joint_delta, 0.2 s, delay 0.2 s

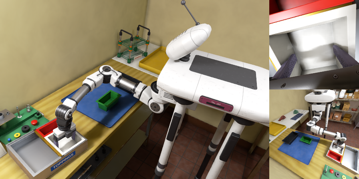R joints 8 100 -97 99 -83 80 107, 643 346 46, 3 2 -100, -29 -96 -3, 96. Torso joints 639. Base. Camera 70 1000 1039, 25 -77 -58, -92 -38 11

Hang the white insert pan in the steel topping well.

R495495498486511508489505 B500500500
